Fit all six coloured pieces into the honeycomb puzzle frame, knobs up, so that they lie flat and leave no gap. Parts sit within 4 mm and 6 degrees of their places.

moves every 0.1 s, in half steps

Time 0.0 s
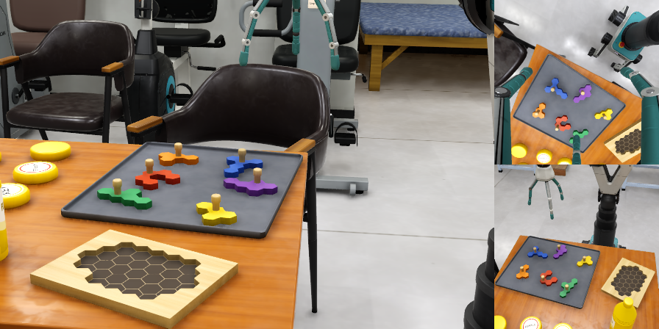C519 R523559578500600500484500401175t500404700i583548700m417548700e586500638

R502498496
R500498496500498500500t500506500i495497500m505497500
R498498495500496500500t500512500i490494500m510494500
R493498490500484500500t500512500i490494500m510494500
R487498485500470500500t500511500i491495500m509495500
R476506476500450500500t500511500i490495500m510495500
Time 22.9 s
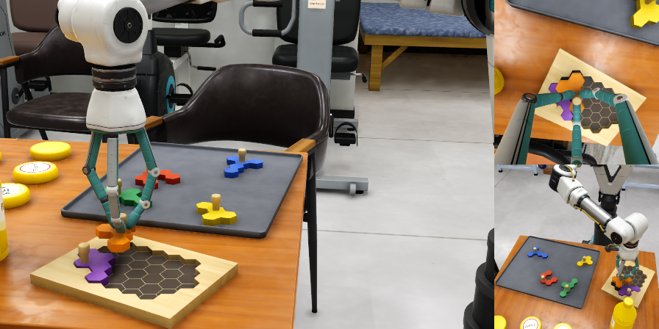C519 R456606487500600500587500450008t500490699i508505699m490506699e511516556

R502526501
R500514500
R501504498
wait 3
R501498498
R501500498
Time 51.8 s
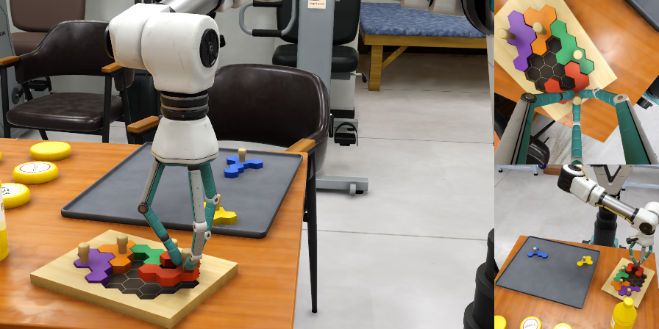C519 R481609465500600500599500487008t500490699i509505699m491505699e510516547

R501510498
R501510498
R501512498
R501512498
R503512499
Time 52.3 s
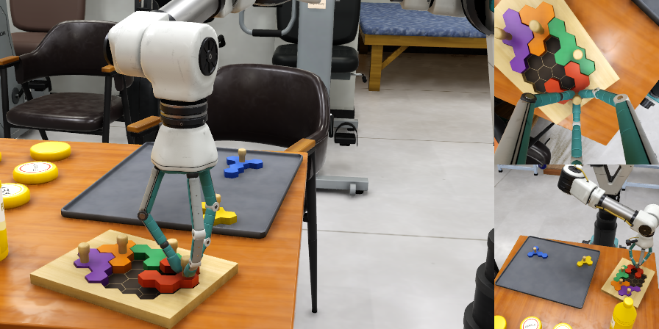C519 R481611465500600500599500486008t500490699i509505699m491505699e510517547

R503510499
hold
R501504498
R502500496
hold
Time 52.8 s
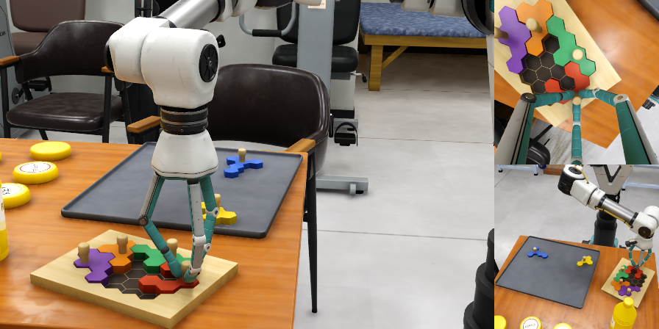C519 R481613465500600500599500486008t500490699i509505699m491505699e510518547

hold
hold
Rt500504499i493496498m506496498
Rt500499500i500500501m500500501
Ri501500500m499501500
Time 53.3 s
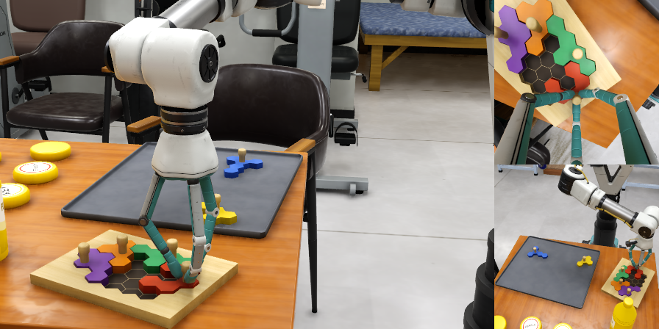C519 R481613465500600500599500486009t500489699i509505700m490506699e510518547

Rt500499500i501501500m499501500
Rt500498500i501501499m498501499
Rt500497500i502501500
Rt500492500i507504500m494504500
Rt500493500i507504500
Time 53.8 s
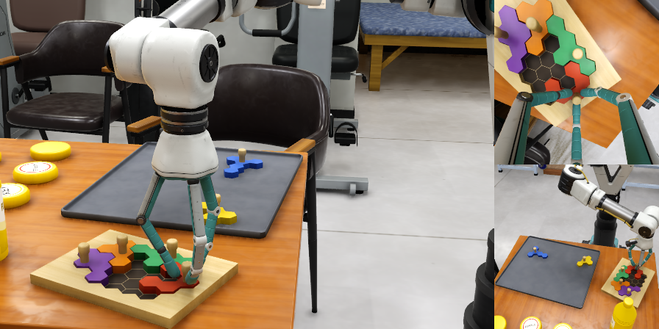C519 R481613465500600500599500486022t500482699i515508700m485509699e510518547

hold
Rt500498500m498501500
R501496498
R501492498
R501478498
R502460501
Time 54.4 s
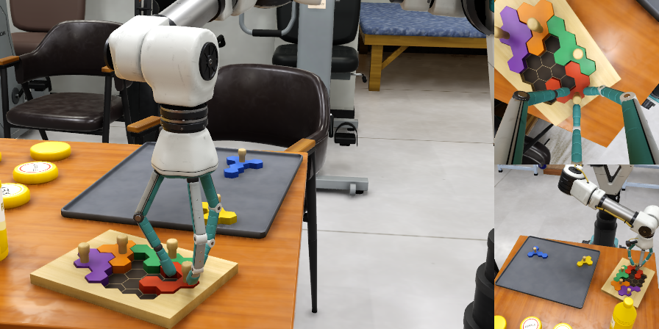C519 R481612465500600500599500486029t500479699i518510700m482511699e510518547

R503442508
R506434520500498500500e504458524
R509438546500494500500
R515454577500488500500
R520472609500484500500
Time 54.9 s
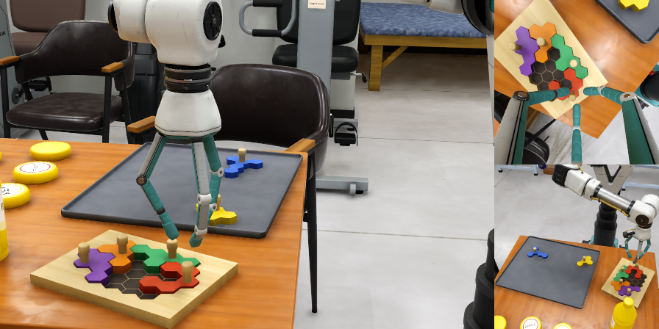C519 R482600472500600500599500489029t500479699i518510700m482511699e511509555

R522486634501480498500
R524494648501478498500
R525498655501476498500
R527498656501476498500
R528498654503476499500e564500633
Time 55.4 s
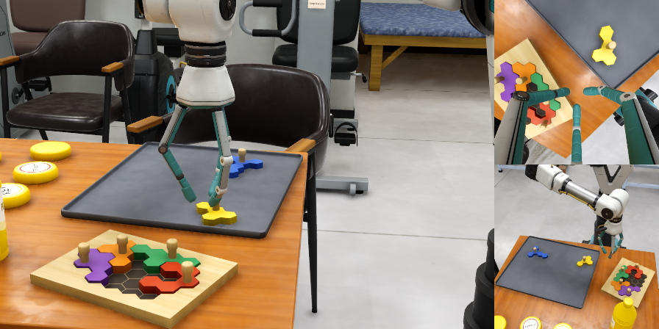C519 R487599503500600499600500505029t500479699i518510700m482511699e519508585

R528498654502476501500e574498629
R528498654502476501500e583500625
R528498654501476498500e590506619
R526498653501478498500e599510614
R526498653501478498500e605512606
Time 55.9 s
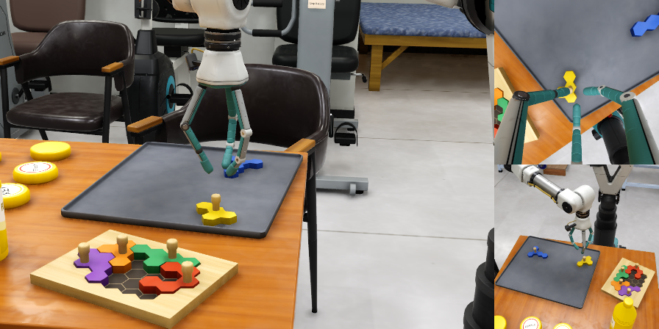C519 R492599537500600499597500523029t500479699i518510700m482511699e537508612

R526498653502478501500
R528500654503476499500
R525502655503476499500
R526508653503476499500
R526512649500478500500e610522558
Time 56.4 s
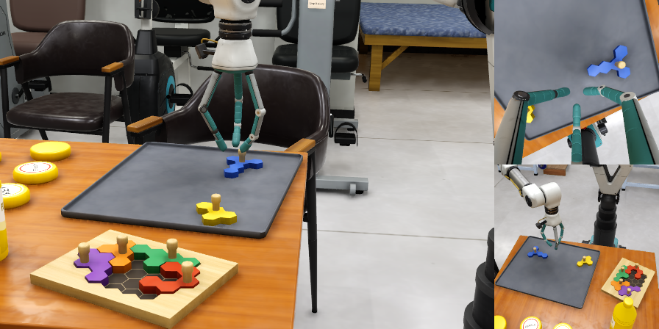C519 R497600571500600500592500539029t500479699i518510700m482511699e561512631

R523514634500480500500
R519512615502482501500
R515510582502486501500
R510506549
R505500522
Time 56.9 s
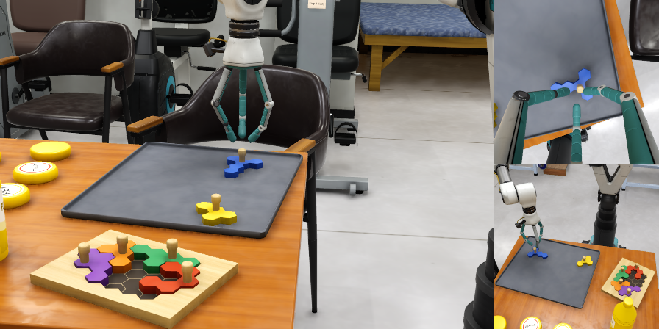C519 R501603595499600499586501550029t500479699i518510700m482511699e577516639

hold
hold
hold
R501502498
R501508498501498498500
R501522498
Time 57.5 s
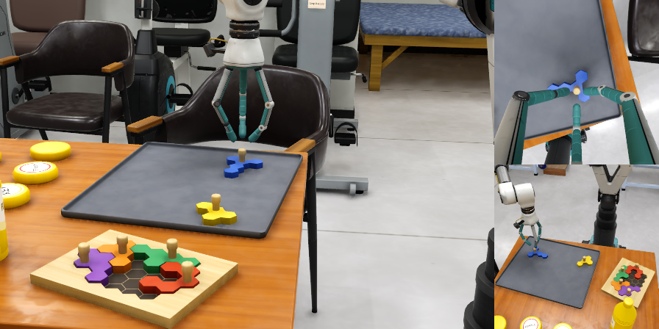C519 R501603596500600500586500551029t500479699i518510700m482511699e577516639

R502534496
R502544496
R501546498
R501536498
R501522498
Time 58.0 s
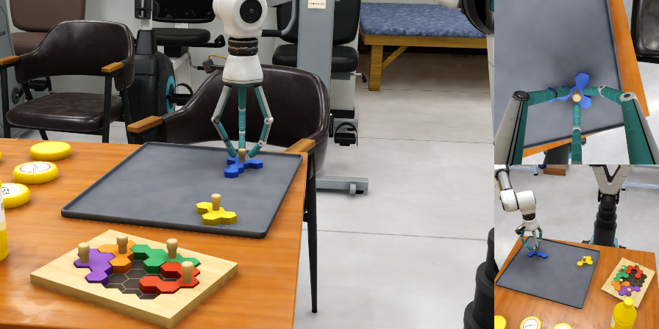C519 R501612596501600500586500551029t500479699i518510700m482511699e576519638

hold
hold
hold
R502498496t500502500i498499500m502499500
Rt500504500i496498500m504498500
hold
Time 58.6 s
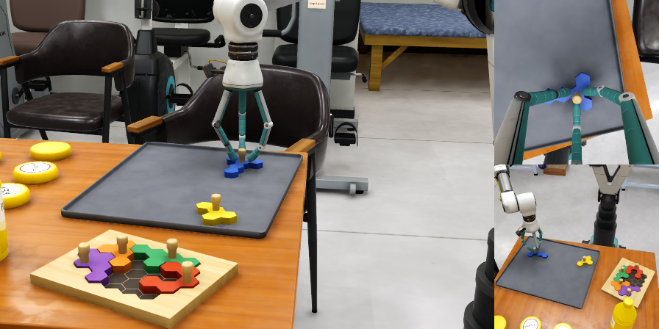C519 R501613596500600500586500551023t500482699i516509699m484509699e575519638

R501498498t500504500i496497500m503498500
Rt500504500i496497500m503498500
Rt500504500i496497500m503498500
Rt500504500i496498500m503498500
Rt500504500i495498500m503498500
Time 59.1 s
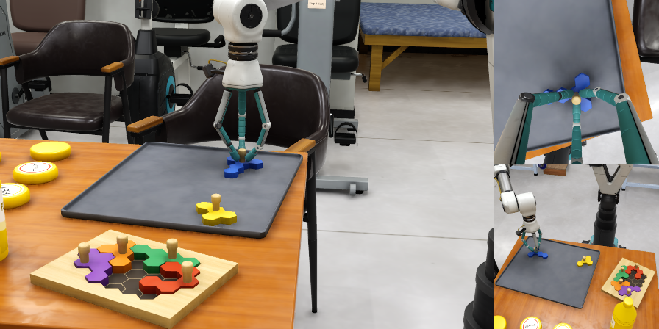C519 R501614596500600500586500551012t500488699i510506700m489507699e575519638

Rt500504500i495498500m503498500
Rt500499500i499499499m500499500
Rt500504499i494496497m506496498
Rt500509496i488492494m512493495
Rt500513495i484491493m516492493
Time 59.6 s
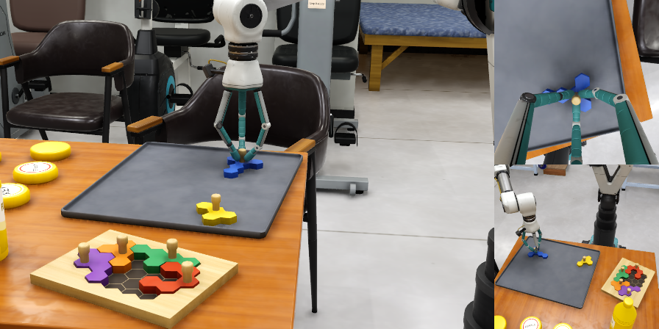C519 R501614596500600500586500551008t500489699i508505699m490505699e575519638

R501488498
R501478498t500507498i490494496m510495496
R501458498e508482502
R504444497
R504444497
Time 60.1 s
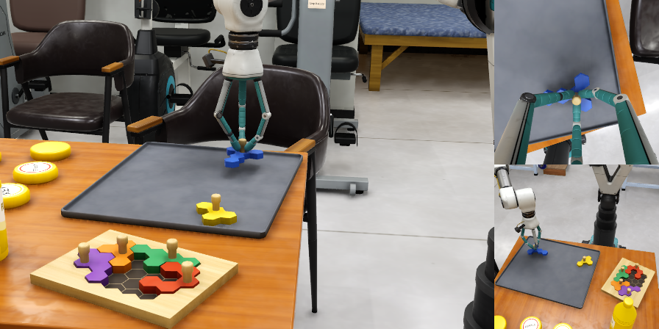C519 R501607596500600500586500551008t500490699i508505699m490506699e576517638

R502458496
R501476498
hold
hold
hold
R502494492
